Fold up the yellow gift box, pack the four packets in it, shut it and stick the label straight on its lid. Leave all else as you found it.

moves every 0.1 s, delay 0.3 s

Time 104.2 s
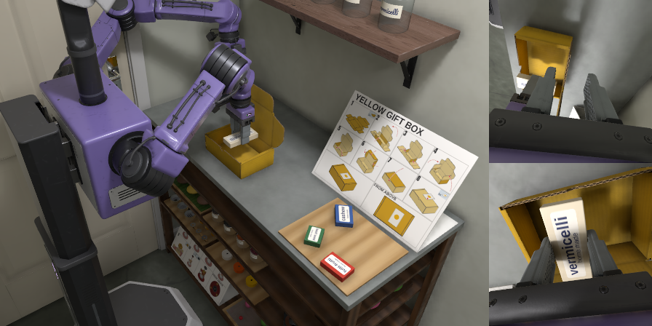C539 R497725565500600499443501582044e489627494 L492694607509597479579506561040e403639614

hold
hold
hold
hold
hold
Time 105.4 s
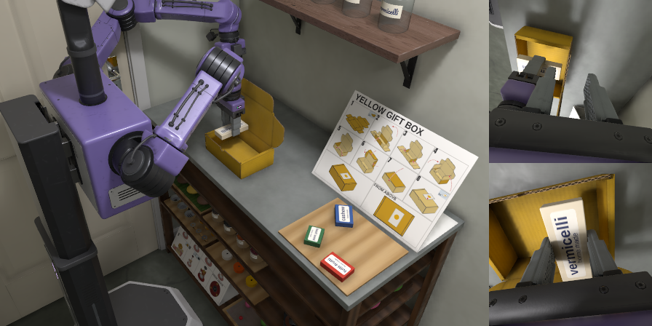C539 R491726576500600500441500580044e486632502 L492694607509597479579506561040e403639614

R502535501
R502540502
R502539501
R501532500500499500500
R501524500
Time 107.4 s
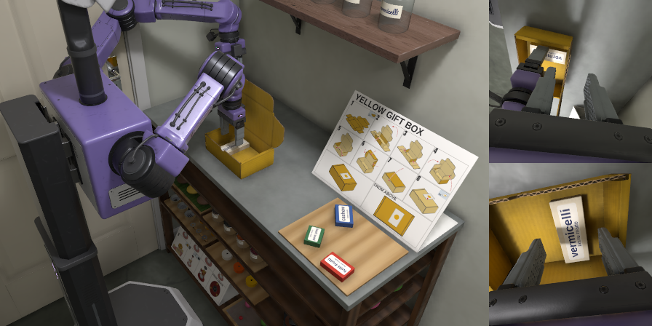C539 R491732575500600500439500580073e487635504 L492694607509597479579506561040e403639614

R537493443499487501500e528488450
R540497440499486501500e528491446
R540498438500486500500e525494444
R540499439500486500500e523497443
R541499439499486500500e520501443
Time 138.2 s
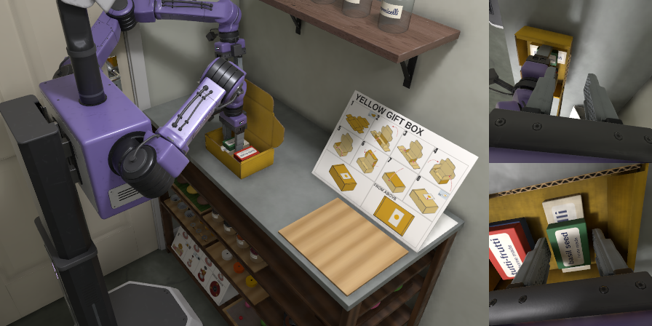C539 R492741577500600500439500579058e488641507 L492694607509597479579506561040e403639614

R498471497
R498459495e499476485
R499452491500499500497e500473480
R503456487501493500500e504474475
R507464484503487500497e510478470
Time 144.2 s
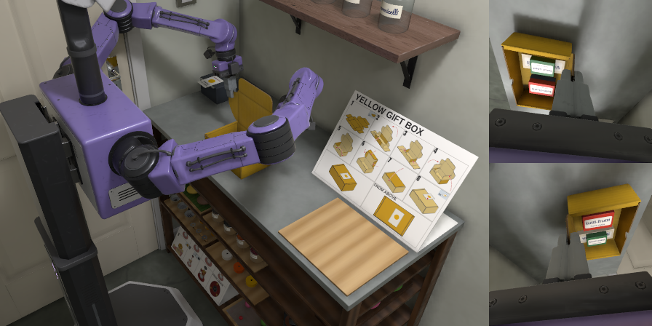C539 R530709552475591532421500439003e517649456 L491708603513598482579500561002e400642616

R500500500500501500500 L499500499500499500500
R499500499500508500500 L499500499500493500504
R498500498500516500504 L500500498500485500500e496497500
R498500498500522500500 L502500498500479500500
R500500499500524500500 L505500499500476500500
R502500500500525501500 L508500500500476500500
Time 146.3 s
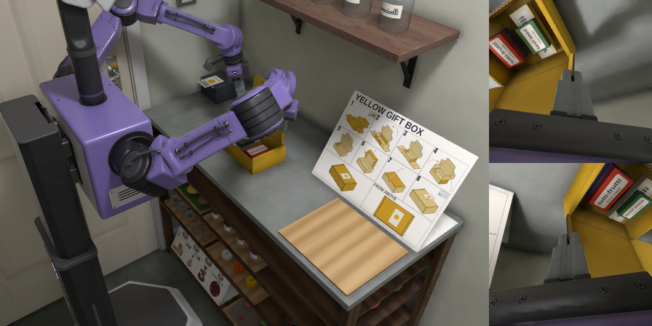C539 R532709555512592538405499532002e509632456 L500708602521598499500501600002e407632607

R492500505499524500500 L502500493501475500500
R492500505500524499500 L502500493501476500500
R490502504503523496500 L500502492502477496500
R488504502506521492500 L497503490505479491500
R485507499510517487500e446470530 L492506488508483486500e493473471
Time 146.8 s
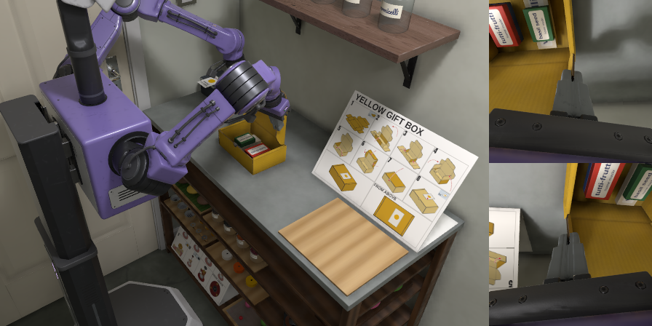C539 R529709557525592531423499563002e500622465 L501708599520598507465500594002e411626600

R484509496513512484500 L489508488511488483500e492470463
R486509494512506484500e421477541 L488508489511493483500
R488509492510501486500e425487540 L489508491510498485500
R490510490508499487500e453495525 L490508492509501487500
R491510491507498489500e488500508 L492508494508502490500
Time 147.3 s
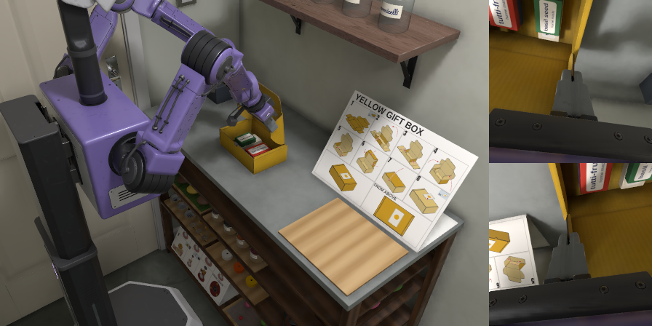C539 R524711557546583532442500582002e482611477 L499710596532592523442500581002e410617589

R493509493506499491500e516503495 L494508495507502492500
R495508496506499493500e525505492 L495506496507501492500
R496507497506499493500e528507493 L493506498506500494500e511500440
R495507497505499494500e527508494 L491506498506500495500e505500472
R495508497505498493500e530510495 L492507499507501494500e499500513
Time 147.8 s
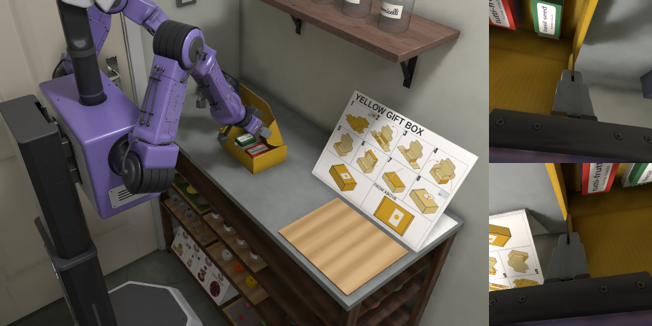C539 R521714554559569541441502581002e467608486 L495713593547582532443500582002e411609569

R496509495505496490500e534515496 L493508499509504492500e495501544
R497509496504496490500e531515497 L495507500508505491511e495503547
R498507497503497493500e521511498 L497505502506505494500
Re510506499 L498502503503503497513
hold
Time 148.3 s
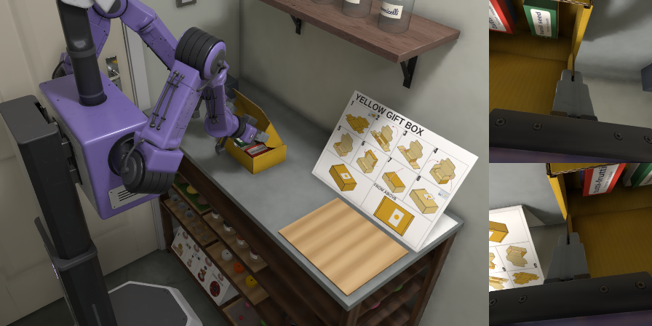C539 R519717553565558549438503579002e478612484 L492716592556573539446497584002e412608561

R500501499 L495494498e492496504
R500501499 L487485493e480490505
L480476491501502501500e467486509
L477473494501506504500e458485511
L479472500502511507500e455486510
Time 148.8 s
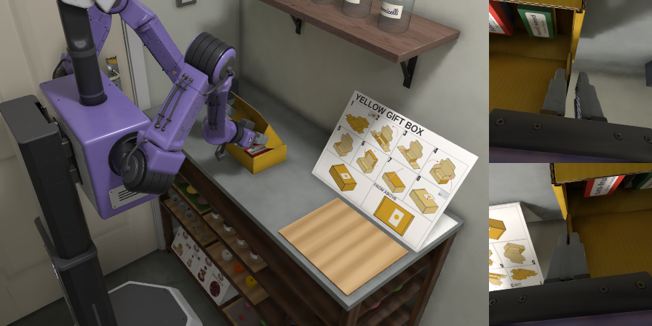C539 R518718552567554551437504578002e483615483 L491716592560569540449495586017e411609569

L481474506502516510500e456487505
L485475509502519511500e461490501
L492474509502519510500e464495511
L499473508502520509500e465505535
L505472507502520510500e466518558
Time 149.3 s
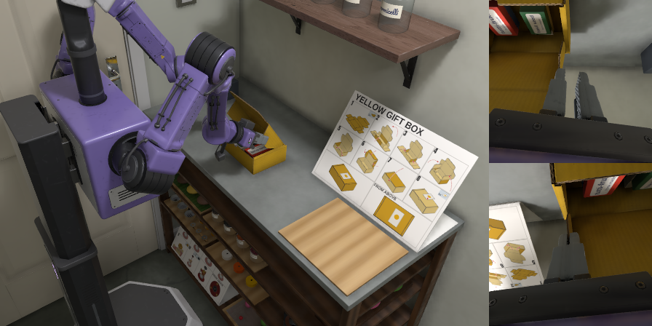C539 R518718552567554551437504578002e483615483 L482705592559573534460490591017e395603573

L507473507502521512500
L509473507502522513500
L512474505502522513535
L516476502502522512500
L519480500503522512500
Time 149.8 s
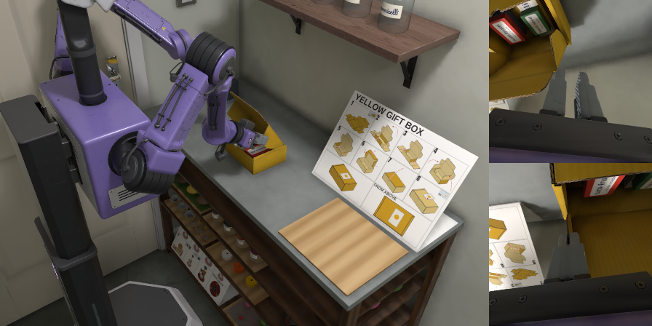C539 R518718552567554551437505578002e483615483 L482694595555581520488483598017e381606587

L522484497503522511500
L525488494502522511500
L528492491502522511500
L530495489502522512500
L529499487502521512500
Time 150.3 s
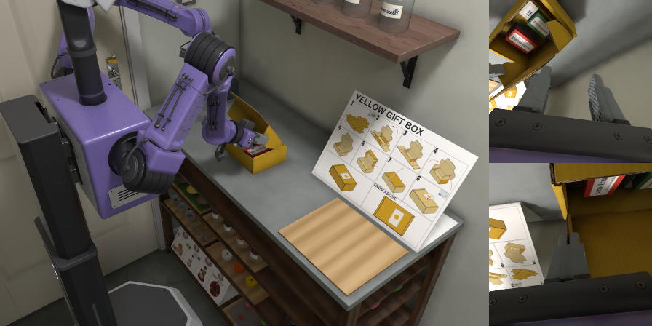C539 R518718552567554551437505578002e483615483 L489685596545589508522481596052e383616601

L528502485502521511500
L525505482502521511500
L522508481503521511500
L520512479503521511500
L517515477502521511500
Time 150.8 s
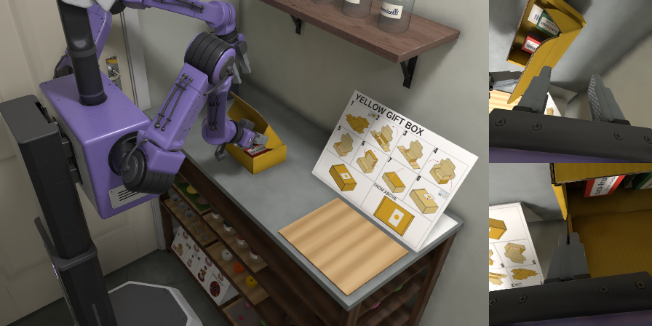C539 R518718552567554551437505578002e483614483 L501684591530595499552485584052e400621601

L515517477502520510500e536520487
L512516479502518509500
L508511486501512506500
hold
hold
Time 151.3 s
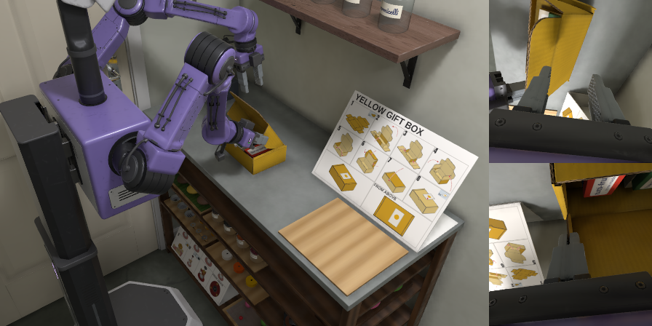C539 R518718552567554551437505578002e483614483 L508689582513599496576492564052e417627596

hold
hold
R501501500500500501490 L496504496
L491508493500501500500
L487511490
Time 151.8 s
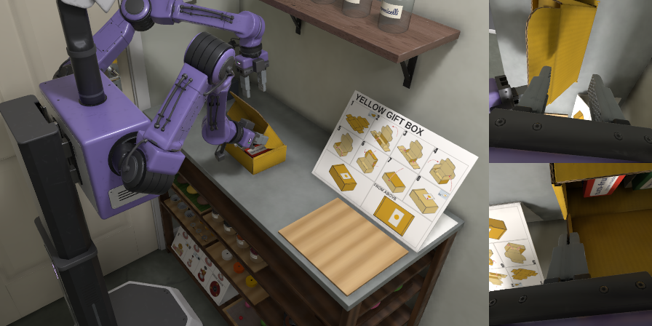C539 R518718552567554551437504578002e483615483 L510691580509599495582495558052e422631593

L486512490
L486515491
L487520491
L489525493
L492528495
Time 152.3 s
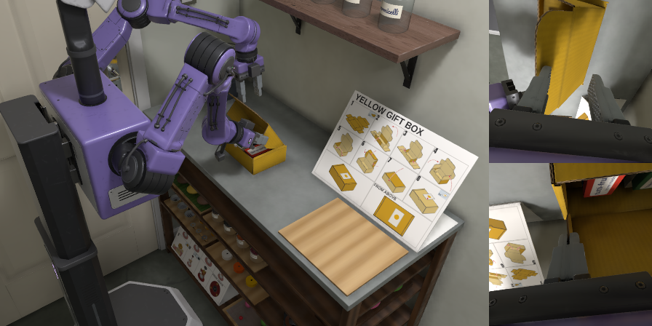C539 R518718552567554551437504578002e483615483 L506694577510599496582495557051e419629595

L496527498
L499523500
L500518501
L501511501
L499502501e500502503
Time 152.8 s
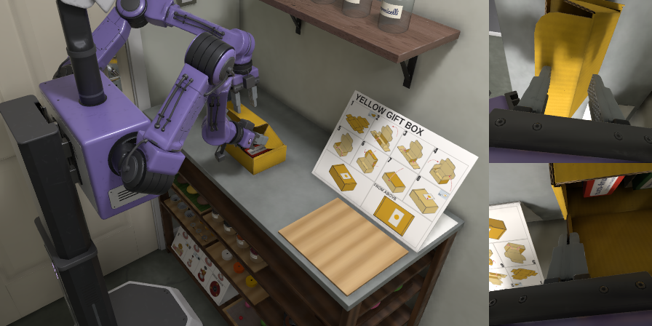C539 R518718552567554551437504578002e483615483 L502703574509599495582495557051e418629596

L498494500e498499502
L499492500
R501501500500500501511 L500493500
R502501498 L500496500
R503501496499500500514e507501493
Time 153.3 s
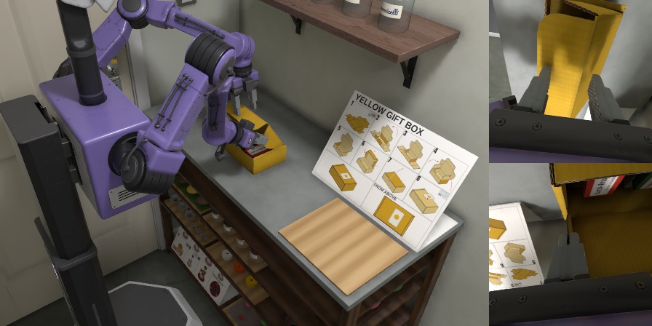C539 R518718552567554551437504578002e483615483 L502705574509599495582495557051e418631597

R502500496e507501493
R500499496e506500493
R494495494e505498489
R488490490e507496481
R482485486e508495473
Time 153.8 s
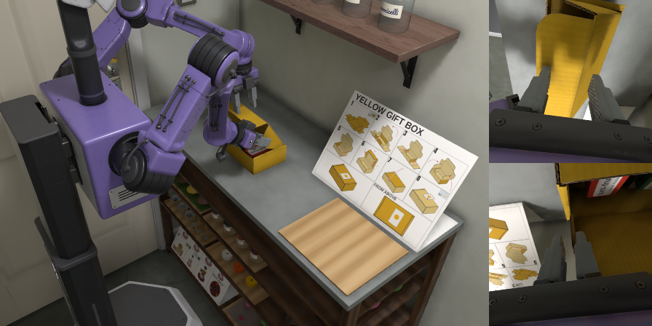C539 R519718551567554551437505577017e485615482 L502703574509600495582495557052e418630597

R482483483499500501500e507494469 L500501500
R490487483493499502500e500491471 L498504499
R501493485485498504500 L496507498
R509498486480496506500 L495509497
R513499487478496508500 L494510496
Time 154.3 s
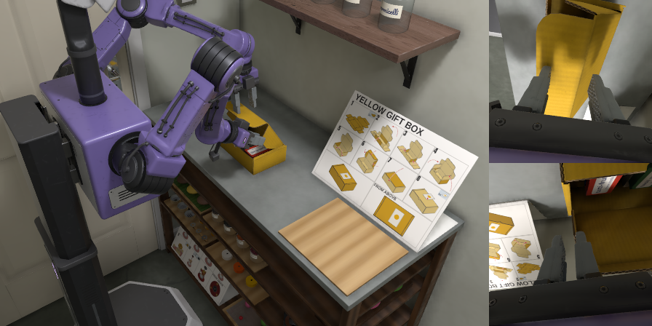C539 R514713546566555550437505577017e487614474 L502703574509599495582495557052e418630597

R514500488477496508500 L495510496
R515499489477496508500 L495510497
R515500491477496508500e495497501 L496507498
R515500493478495508500e509504498
R516502496480491509500e525512490
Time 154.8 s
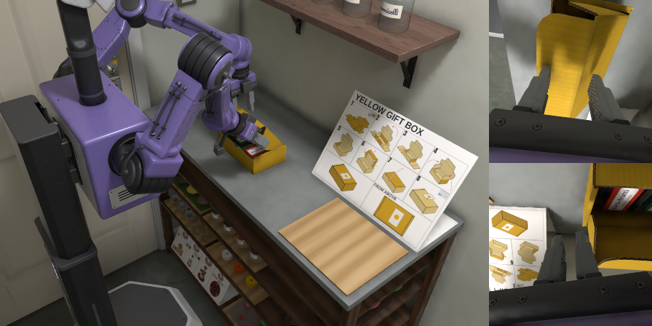C539 R518712540559573535432521571017e482608467 L500706573509600495582495557052e417630598

R517503499484486510500
R519504503487483512500
R521504506488482512500
R522505509489481512500
R522506510489481512500
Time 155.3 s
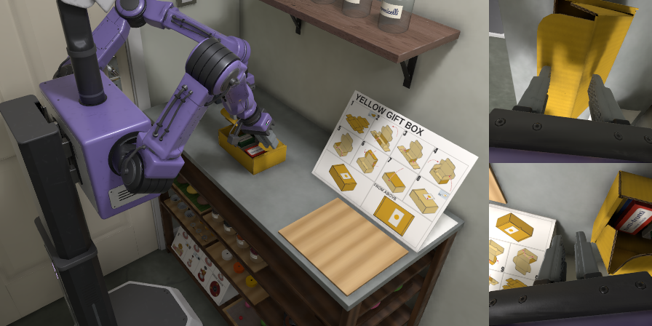C539 R524713538546587519422529555017e486610465 L499707572509599495582495557052e417630598

R522506511490481512500
R521505511490481513500
R519505512490481513500
R517506514490481512483
R515506517492481511500
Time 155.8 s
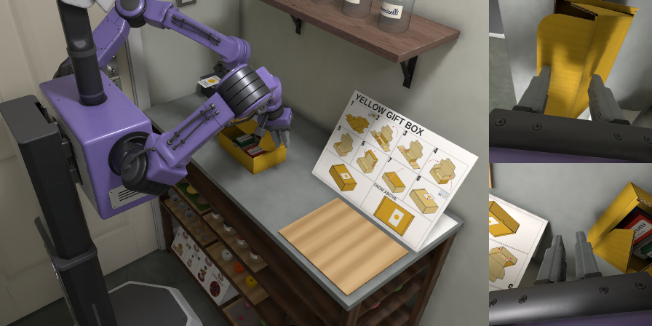C539 R533715542526596514406521529017e501622461 L499707572509599495582495557052e417630598

R513507521494481510500
R509510530499480508500
R506513539504479506500
R501515548508479505500
R498515552510479505500
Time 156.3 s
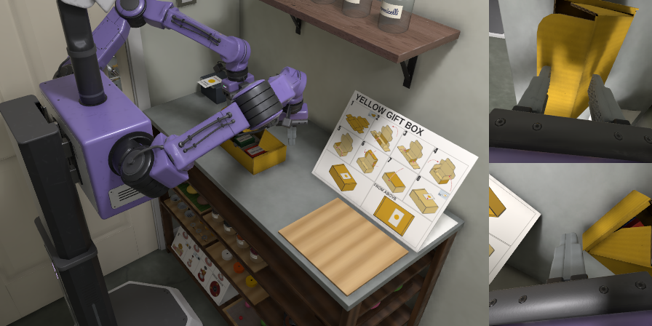C539 R540717548507600506400507501000e509635468 L499707572509599495582495557052e417630598

R494515554511478505500
R490515554511478505500
R483514551511478505500
R475512547511479505500
R471510540510481504500
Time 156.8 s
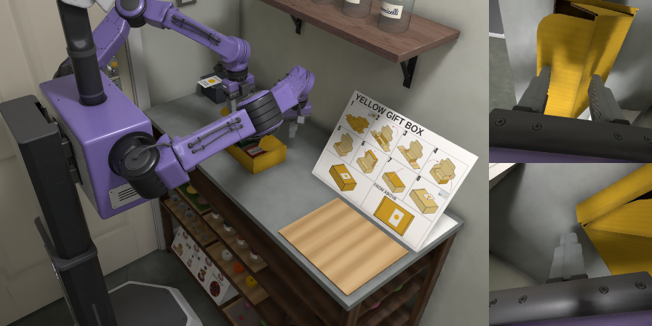C539 R540723567495598517404500471000e511648481 L499707572509599495582495557052e417630598

R472507533509484504500e494521517
R480504522506489503500
hold
hold
hold
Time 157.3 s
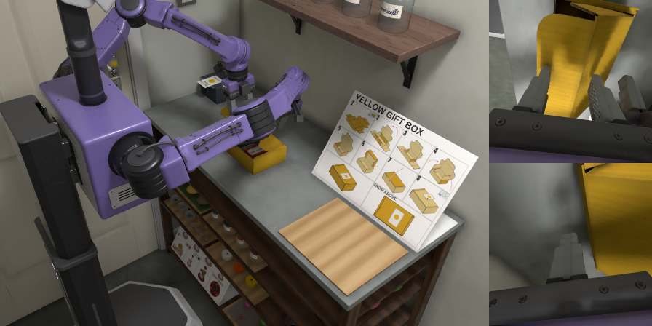C539 R530727584482595527416499446000e508660493 L499707572509599495582495557052e417630598

hold
hold
hold
R499501501
hold
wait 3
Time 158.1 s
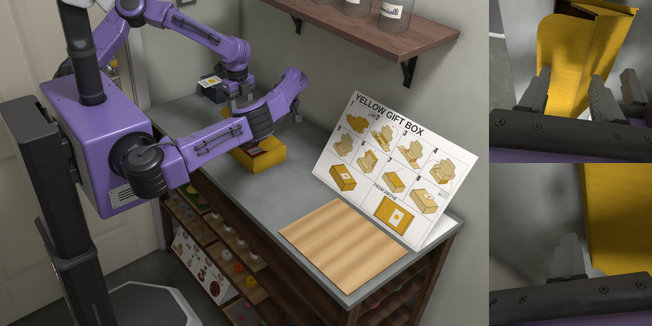C539 R528727586480594528418500443000e508662494 L499707572509599495582495557052e417630598

R499508500500499500500
R497515499
R495520498
R494519496500499500500
R494513496
R494507495 L501502501501500499496
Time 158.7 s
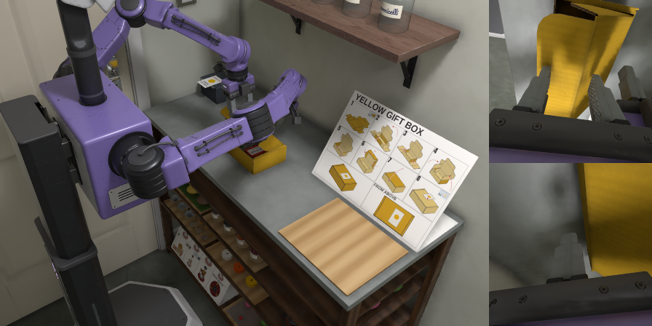C539 R527730586480594528418500442000e508663495 L499707572509599495582495557052e417630598

R495503496 L500506500502500498500
R497501498 L500511499503499495495
L502515498502499492500
L504517496500500489500
L508516494496501485500
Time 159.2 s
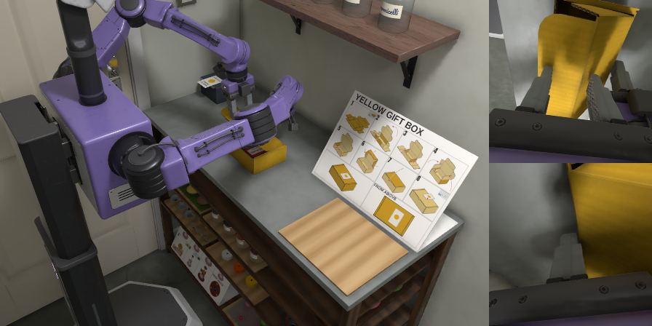C539 R525734584480594528419500442000e509663492 L499708572510599496582494557046e417630598

L511515493494502483500
L510516495495502485500e492509515
L508517496498502489500
L505518498500501492497
L503518498502500493509
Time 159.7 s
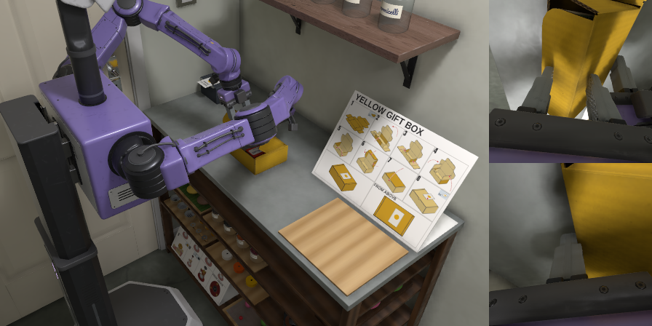C539 R525734584480594528419500442000e509663492 L501714570526596494580482557046e414630600

L501518498504500493500
L500517498505500492500
L499515498505500493500
L498514498504500494503
L498513498503501495500
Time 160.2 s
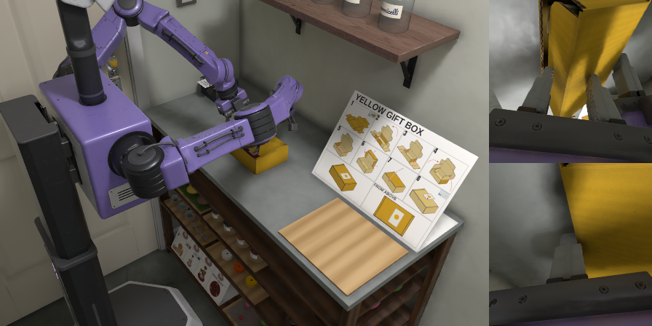C539 R525734584480594528419500442000e509663492 L502720569537593495578472556046e413630602

L497512498502501496500
L497512498502500496500
L497511498502500497518
L495509497502499501500
L493505495501499505500
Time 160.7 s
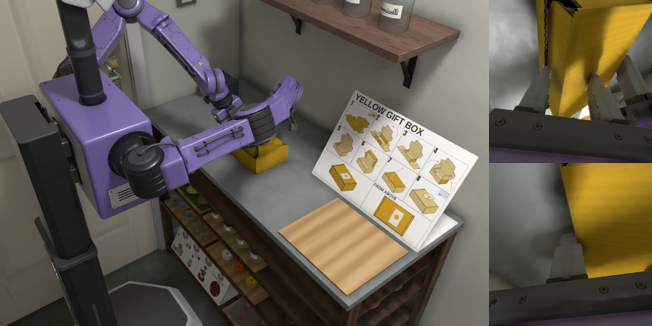C539 R525734584480594528419500442000e509663492 L501725568545589500575462554050e415626597

L492505494500498508500
L492506494500498511500
L494510495500498514500
L496512496500498516500
L497513497500498515500
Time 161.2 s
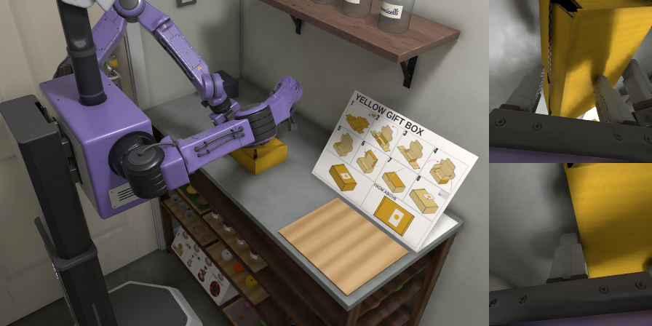C539 R525735584480594528419500442000e509663492 L499728567542591503576463554068e416625594

L498513498500498512500
L499510498500499508500
R500498500 L499504499
R501492501 L499491499500500502500
R502483501 L499477500
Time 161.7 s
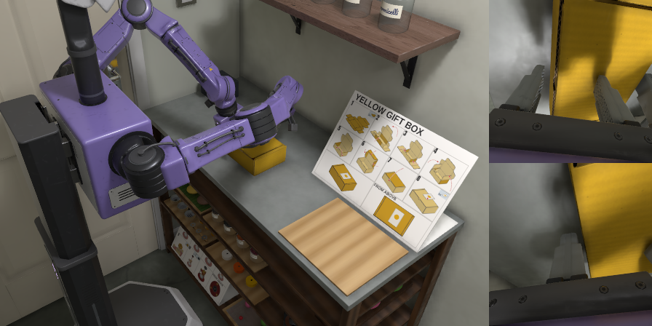C539 R525735584480594528419500442000e509663492 L497732566524597505579477557068e422630593

R503475502 L497466507499500501500e483490509
R502471501500500499540 L492462515499500502500e477491515
R502470499499500499540 L485463530498500504500
R500472494498500499540 L480466542498500505500
R498475485496500497540 L476467550497500507500
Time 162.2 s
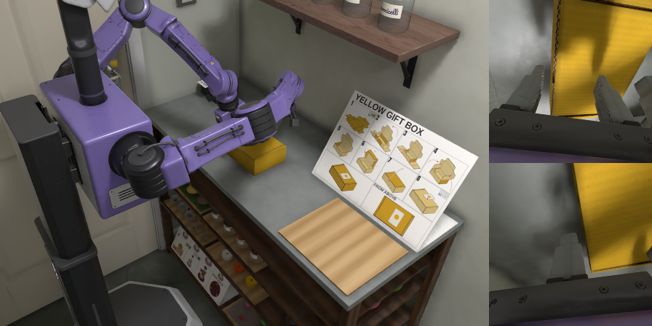C539 R526729585480594528419500442000e509661492 L497726567521598505580480557068e420629593

R495479475494500496539 L474468553497500507500
R492480466492500494500e505473475 L473467554497500508500e464501523
R490481460491500494500 L473467555498500508500e466503521
R490481458490499493500 L473467556498499508500
R491483458490499493500 L473469554498499507500
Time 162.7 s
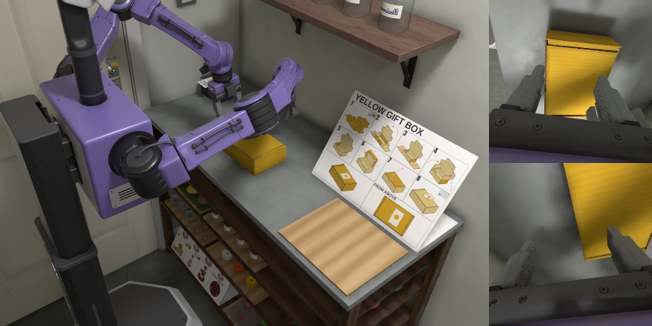C539 R525719580483596523419500442094e509653489 L488712585514599501581488557068e406626603

R492485465491500494500 L477473548498500506500
R493489472493500496500 L481478538498500505500
R496493483 L488486524
hold
hold
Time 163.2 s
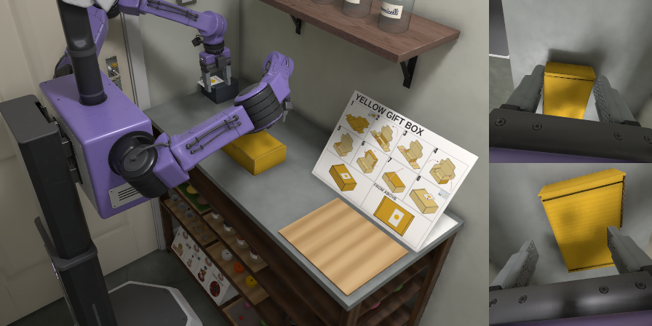C539 R521712564493599511419501442094e510641478 L478699606505600498582497558068e394627610

R500500499499500500500 L500499501
hold
hold
hold
L501502499499499500500
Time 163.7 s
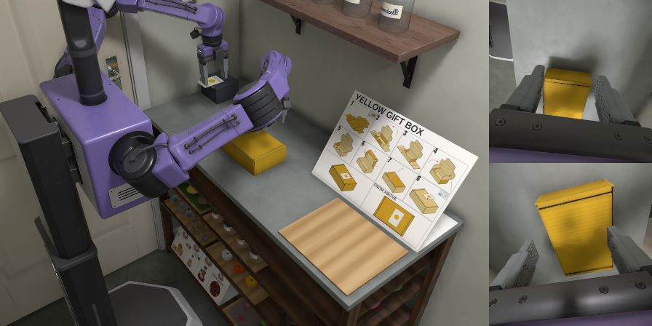C539 R521710561494599509419500442094e509639475 L476696610502600497581500558068e391627611

L503504497499497499500
L506508495497494497500
L508511493496491496500
L511515492495488494500
L513518491494485493500e502502500
L516521490492482492500e502501500
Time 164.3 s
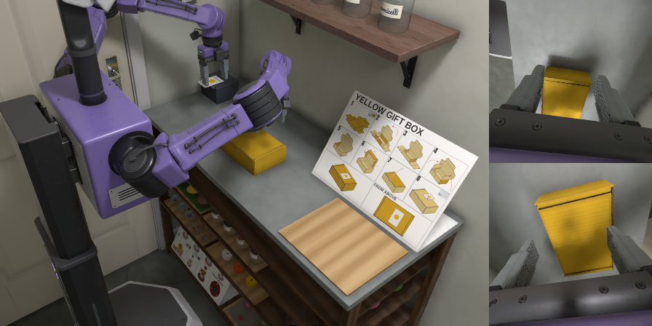C539 R520710561494599508419500442094e509639476 L476697610504600496580500560068e392628611

L518523489491479490500e503501500
L520524489489476489500e502502501
L521526490488474488500e502503501
L523526492487471487500e502503501
L524526494486469486500e502503502
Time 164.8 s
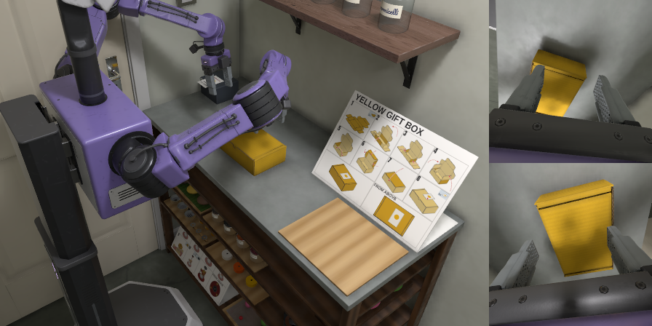C539 R520710561494599508419500442094e509639476 L482705606515598489565499576068e393629611

L524525497485467484500e502504502
L522524500484466483500
L520522504483465483500
L518519509482463482500
L515517513481463481500
